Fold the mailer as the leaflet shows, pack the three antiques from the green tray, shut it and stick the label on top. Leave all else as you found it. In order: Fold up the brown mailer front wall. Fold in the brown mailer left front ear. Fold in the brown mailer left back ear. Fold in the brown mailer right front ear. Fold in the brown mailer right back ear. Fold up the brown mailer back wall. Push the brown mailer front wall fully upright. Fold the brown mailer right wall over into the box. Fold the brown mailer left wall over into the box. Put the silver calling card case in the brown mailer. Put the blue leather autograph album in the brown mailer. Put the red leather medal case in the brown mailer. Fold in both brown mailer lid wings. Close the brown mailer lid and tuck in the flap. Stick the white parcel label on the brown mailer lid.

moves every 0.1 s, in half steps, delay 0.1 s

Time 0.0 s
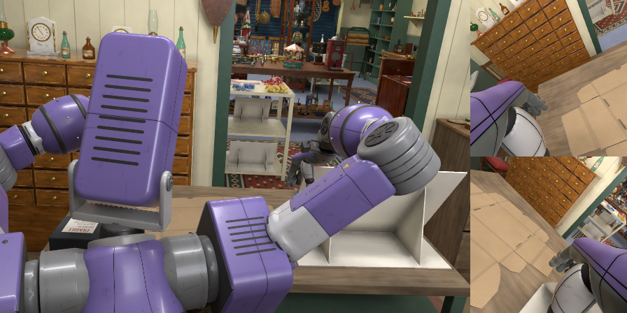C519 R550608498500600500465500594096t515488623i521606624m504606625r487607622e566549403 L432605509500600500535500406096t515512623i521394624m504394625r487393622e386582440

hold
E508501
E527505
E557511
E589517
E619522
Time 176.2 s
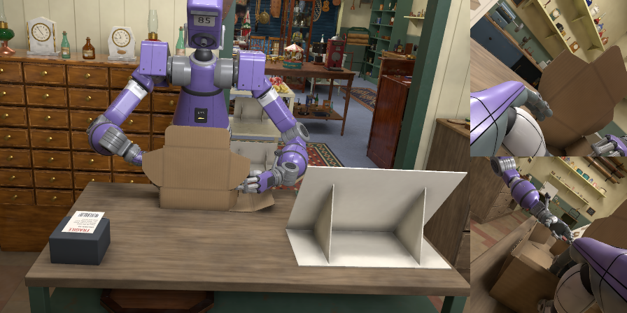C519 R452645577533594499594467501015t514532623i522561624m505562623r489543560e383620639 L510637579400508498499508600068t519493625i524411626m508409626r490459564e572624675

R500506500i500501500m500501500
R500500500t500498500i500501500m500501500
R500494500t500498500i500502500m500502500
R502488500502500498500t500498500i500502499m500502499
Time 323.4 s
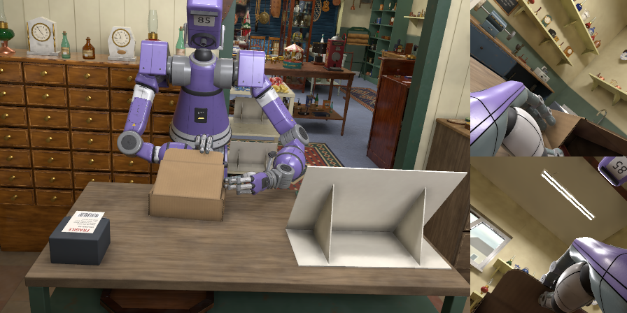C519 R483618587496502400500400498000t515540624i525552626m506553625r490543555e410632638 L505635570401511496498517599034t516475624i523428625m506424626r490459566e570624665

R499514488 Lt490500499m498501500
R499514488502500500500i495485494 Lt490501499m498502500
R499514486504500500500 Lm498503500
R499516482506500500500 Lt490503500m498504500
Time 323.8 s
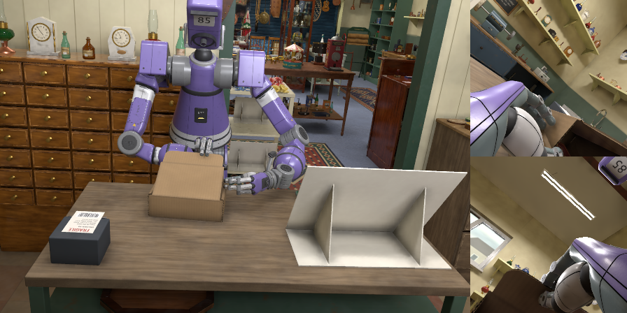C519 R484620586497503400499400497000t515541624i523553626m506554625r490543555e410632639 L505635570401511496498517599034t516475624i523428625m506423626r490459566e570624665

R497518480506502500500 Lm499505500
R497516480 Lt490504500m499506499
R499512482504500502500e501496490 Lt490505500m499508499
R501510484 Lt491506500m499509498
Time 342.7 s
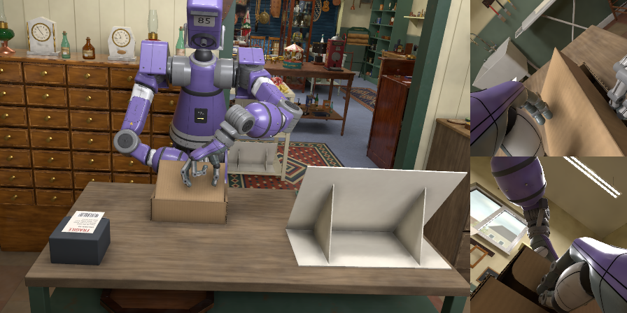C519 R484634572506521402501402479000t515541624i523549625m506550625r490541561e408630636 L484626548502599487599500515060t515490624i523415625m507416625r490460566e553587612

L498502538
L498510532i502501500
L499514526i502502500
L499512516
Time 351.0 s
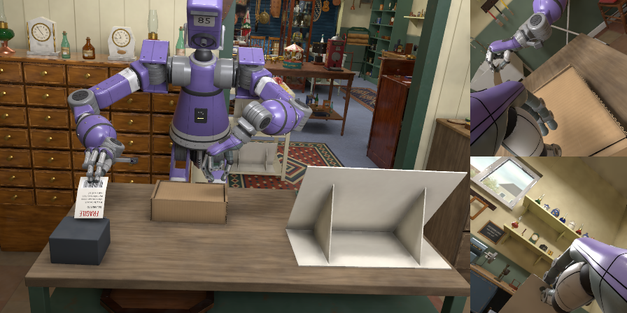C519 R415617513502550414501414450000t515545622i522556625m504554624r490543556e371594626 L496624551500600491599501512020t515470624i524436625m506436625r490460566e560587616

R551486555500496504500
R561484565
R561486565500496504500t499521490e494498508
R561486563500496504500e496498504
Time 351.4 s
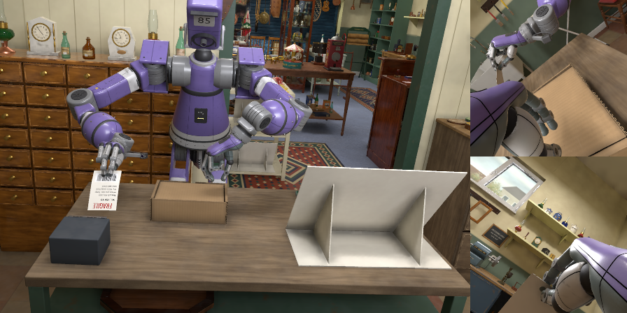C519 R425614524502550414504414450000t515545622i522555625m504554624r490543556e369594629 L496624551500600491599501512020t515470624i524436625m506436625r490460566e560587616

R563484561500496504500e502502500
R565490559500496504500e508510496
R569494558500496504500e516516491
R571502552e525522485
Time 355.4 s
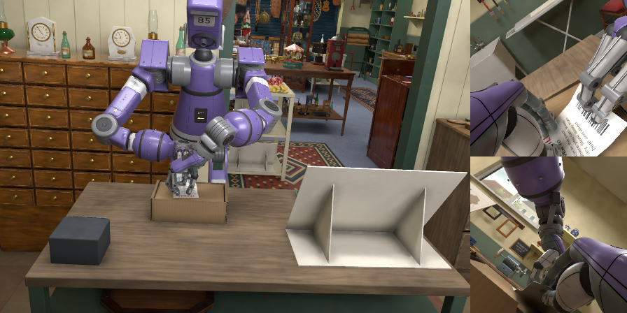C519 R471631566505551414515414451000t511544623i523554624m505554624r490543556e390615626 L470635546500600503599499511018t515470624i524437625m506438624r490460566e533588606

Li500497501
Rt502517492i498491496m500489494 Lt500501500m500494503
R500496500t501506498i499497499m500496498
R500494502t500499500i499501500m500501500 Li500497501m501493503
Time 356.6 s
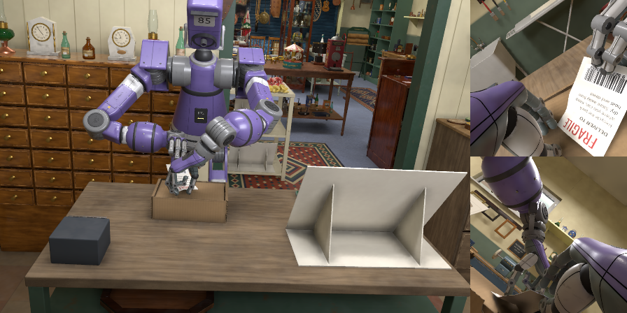C519 R459623578505551414515414451014t514532624i524561625m506561625r490542560e377610633 L470635546500600503599499511021t515470624i524434626m507435625r490460566e533588606

Rt501499500i500501500m501501500r500499504 Li500500499
Rt501500501r500499503
Rr500499502 Li500501499m499496503
R500502498 Li500501500
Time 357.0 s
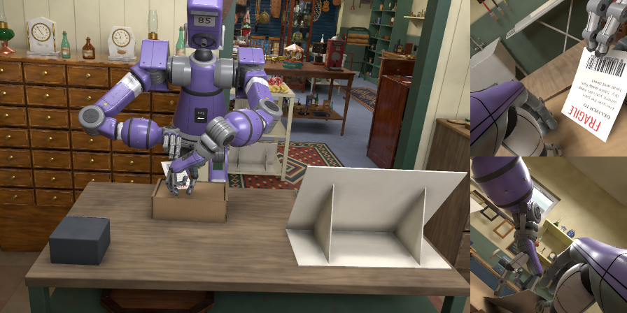C519 R458622578505551414515414451018t516530624i524562625m507562625r490541565e377610633 L470635546500600503599499511020t515470624i524434625m507435625r490460566e533588606

R500504496t500501500
hold
Rt500501500
Rt499501500 Lm500495504
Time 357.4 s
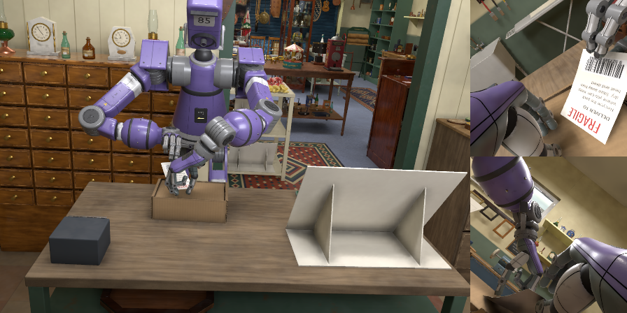C519 R458623578505550414515414451017t516530625i524562625m507562625r490540566e377610633 L470635546500600503599499511020t515470624i524435625m506436625r490460566e533588606

Rt499501500
Rt499501500
hold
R500502498500492500500t500506500i500496500m500495500 L508506498m500494503
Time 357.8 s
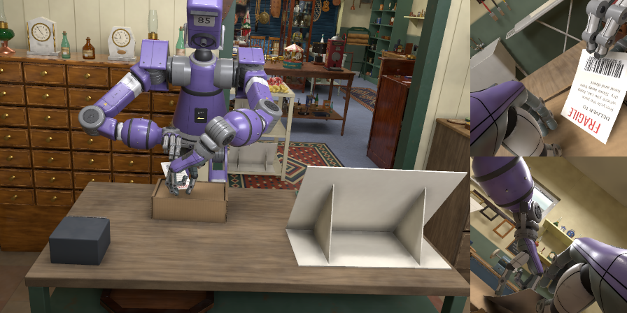C519 R458623578505550414515414451016t515531625i524562625m507562625r490540566e377610633 L470635546500600503599499511020t515470624i524435625m506436625r490460566e533588606

R498500496500478500500 L508488496
R496500498500468500500t500506500i500495500 L518474499
R496500500500464500500t500505500i500495500m500495500 L534466506500500498500m500500499
R496500500500464500500t500505500i500495500m500495500 L557470515498500500500m500504498
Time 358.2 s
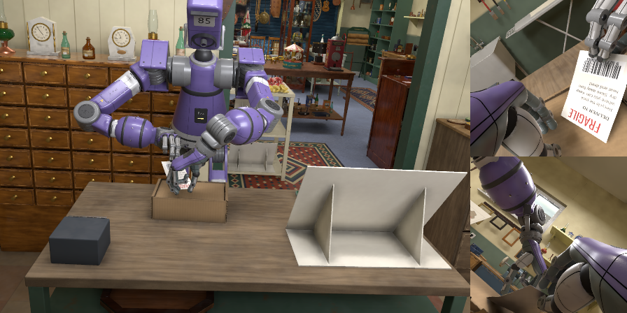C519 R458623577519550416523414454005t515537625i524558625m507558625r490540566e368602636 L473631546502600504599498511022t515470624i524435625m506431628r490460566e537586606

R498500500500464500500t500505500i500495500m500495500 L575478520498502500500m500505497
R498502500502472500500t500501500i500495500m500495500e473462511 L583486522498502500500
R498502500502486500500t500506498i499498499m499498499r500500499 L585486522496502502500
Rt501512495i498497498m499497497r500500497 L565490519
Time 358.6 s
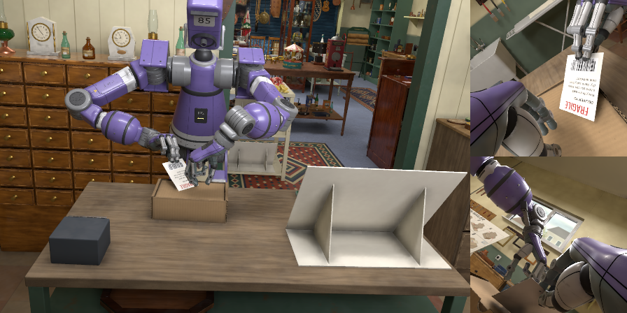C519 R459623578537551422533415460000t515539625i524553626m507553626r490540566e362595639 L489626550502600501599498510020t515470624i524435625m506435625r490460566e553586612

Rt502517493i498496497m499496496 L534494510
Rt502515494m499494496r500500497
Ri499493497r500500497
Rm500493497
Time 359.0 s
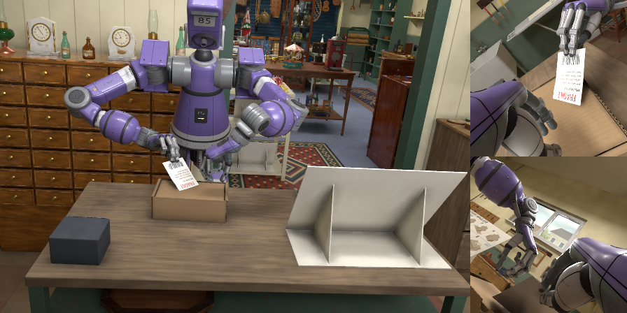C519 R459623577538551423533415460000t515543624i523554625m506554624r490540563e362595639 L495625552501600500599499510020t515470624i524435625m506436625r490460566e556586613

Rr500500497
Rr500501497
hold
Rt501513495r500501497
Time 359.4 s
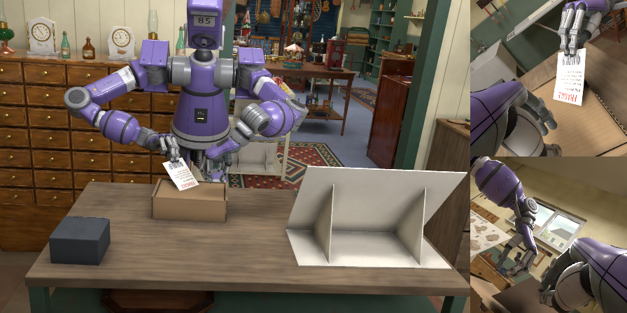C519 R459623578538551423533415460000t515543624i524554625m507553625r490541559e362595639 L495625552501600500600499510020t515470624i524435625m506436625r490460566e556586613

R500500502
R500498502
Rr500501499
hold
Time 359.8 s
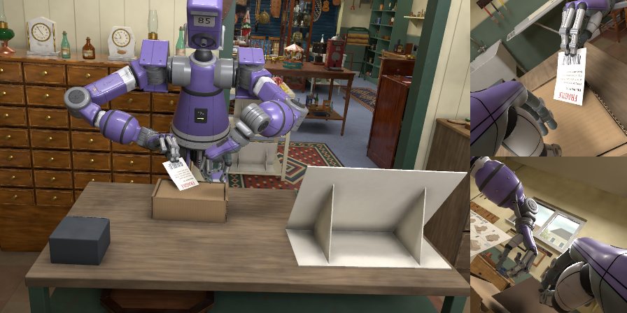C519 R459623578538551423533415460000t515543624i524554625m507553625r490541556e362594639 L495625552501600500600499510020t515470624i524435625m506436625r490460566e556586613

hold
R508480492500508500500
R517462483498518500500
R523462479498526502500
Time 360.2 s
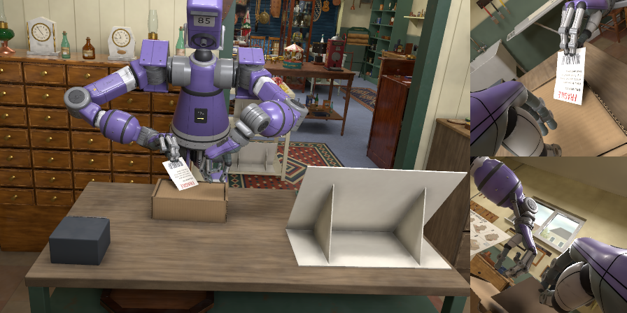C519 R460620577535551421531414459000t515543624i524554625m507553625r490542556e364596636 L495625552501600500600499510020t515470624i524435625m506436625r490460566e556586613

R525472477500532504500
R527484477500534504500e569540449
R527494475500536502500e579544452
R527498475500538502500e586546458
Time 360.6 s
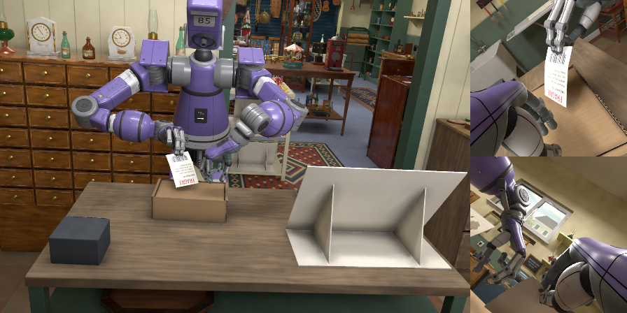C519 R464614571515551415523415453000t515543624i524554625m507553625r490542556e378604626 L495625552501600500600499510020t515470624i524435625m506436625r490460566e556586613

R527498475500538504500e592544463
R527496475498538504500e594538467
R527498477498536504500
R525504479498532502500e585536490
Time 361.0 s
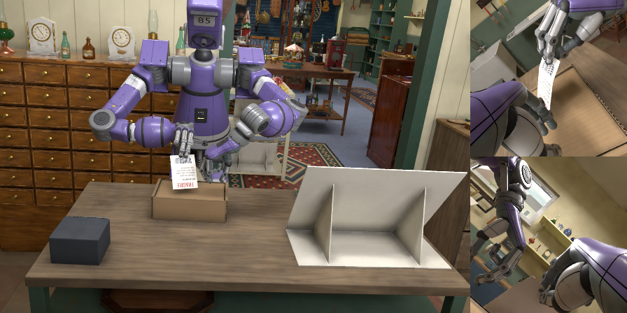C519 R469614566490550414511415449000t515543624i524554625m507553625r490542556e397612619 L495625552501600500599499510020t515470624i524435625m506436625r490460566e556586613

R521512483500528502500e574540508
R510524497500516502500e543540522
R504534508e514536531
R499540518500500500500e502530530
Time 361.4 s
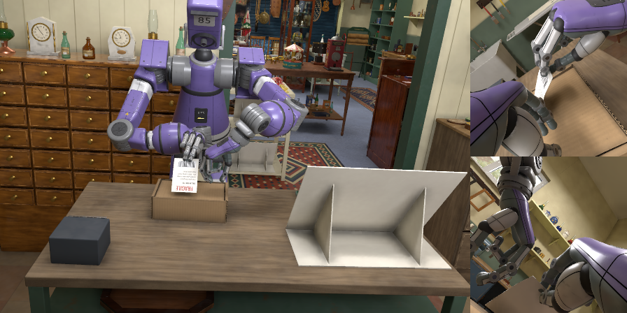C519 R472618564475550417503415448000t515543624i524554625m507553625r490542556e407621623 L495625552501600500600499510020t515470624i524435625m506436625r490460566e556586613

R499538522e499520526
R501540522e498524530
R501540520e500528536
R499536516e500522530
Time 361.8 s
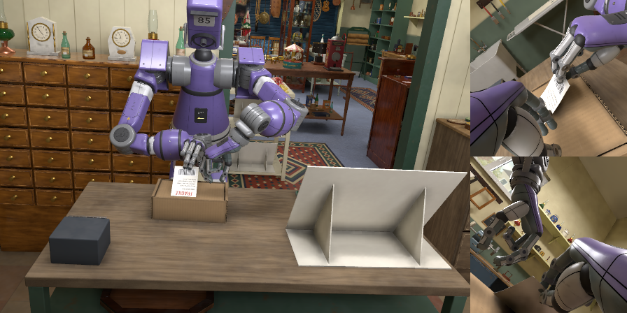C519 R472626568475550417503415448000t515543624i524554625m507553625r490542556e407626630 L495625552501600500599499510020t515470624i524435625m506436625r490460566e556586613

R499526510
R500516506
Rt500512496r500501500
hold
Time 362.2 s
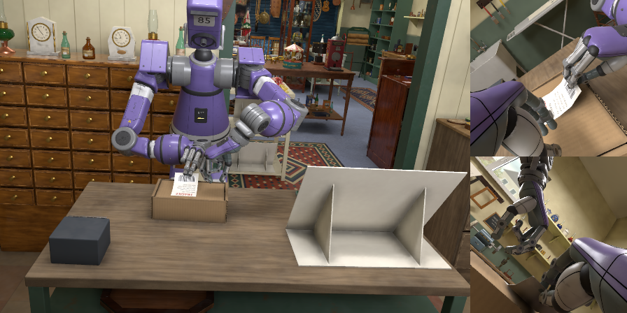C519 R472631570475550417503415448000t515543624i524554625m507553625r490542556e407628632 L495625552501600500600499510020t515470624i524435625m506436625r490460566e556586613

hold
L468506496502500498500
L438512491
L423514488502500498500
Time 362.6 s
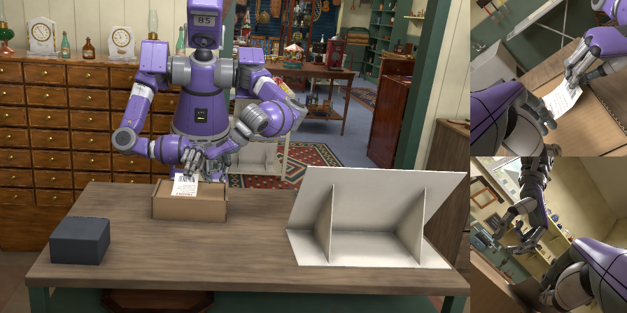C519 R472631570475550417503415448000t515543624i524554625m507553625r490543556e407628632 L491626552502600501600498510020t515470624i524435625m506436625r490460566e551586611

L425514488502500500500
L426516490502500500500
L436518491502500500500
L456526496
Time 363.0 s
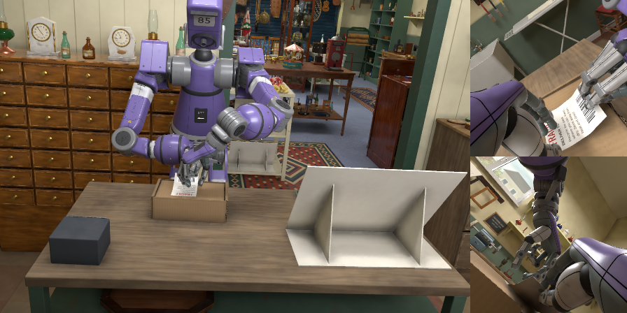C519 R472631570475550417503415448000t515543624i524554625m507553625r490543556e407628632 L475629549502600503599498510020t515470624i524435625m506436625r490460566e538586607

L482532499
L498530500
L500520500500500500500
L500512500
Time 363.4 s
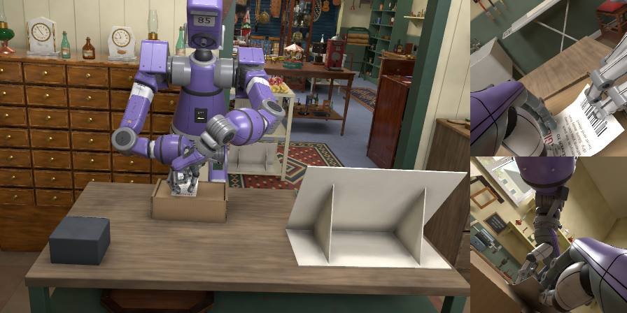C519 R472631570475550417503415448000t515543624i524554625m507553625r490543556e407627632 L471635549502600504600498510020t515470624i524436625m506436625r490460566e535588607

Lm500499501
L502512500
hold
Li500499501
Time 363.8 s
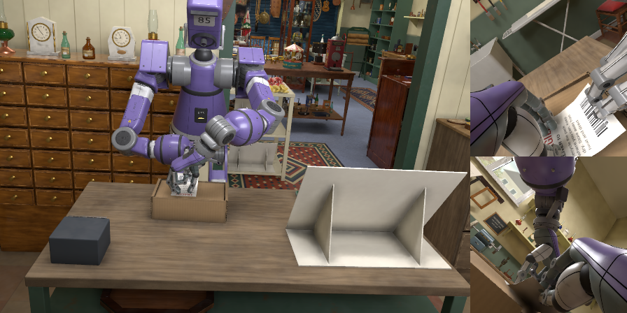C519 R472631570475550417503415448000t515543624i524554625m507553625r490543556e407627632 L471635549502600504600498510019t515471624i524436625m506437624r490460566e535588607

hold
Rt501509497i499495499m499495498 Lm501498502
Rt500503499i500498499m500498499 Lm501497502
Rt500499500i500501500m500501500 Li500498501
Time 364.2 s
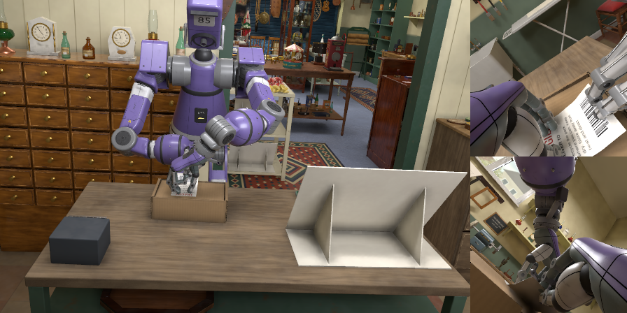C519 R472631570475550417503415448000t515542624i524554625m507553625r490543556e407627632 L471635549501600503600498510019t515471624i524437625m506437625r490460566e535588607

R500500498t500499500i500502500 Lm500496502
Rt500498500i500502500m500502500 Li501497501
Rt500497500i500503500m500503500
Rt500492500i500506500m500506500r500499501 Lm500495502
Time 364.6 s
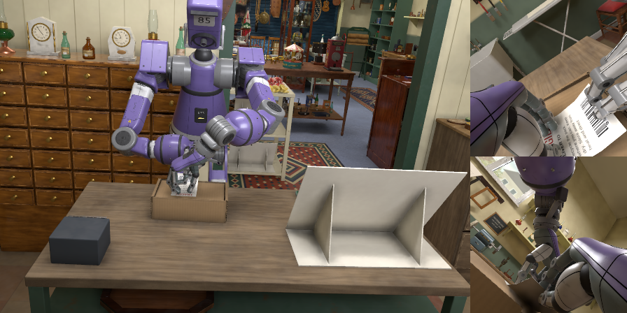C519 R472631570475550417503415448000t515540624i524556625m507555625r490543556e407627632 L471635549501600503600499510018t515471624i524437626m506437625r490460566e535588607

Rt500488499i500508500m500508500r500499505 Li501496500
Rt500488499i500505500r500497507
Rt500491499r500498507 Li500496500m500495502
Rt499495500r500499505 Lm500494503
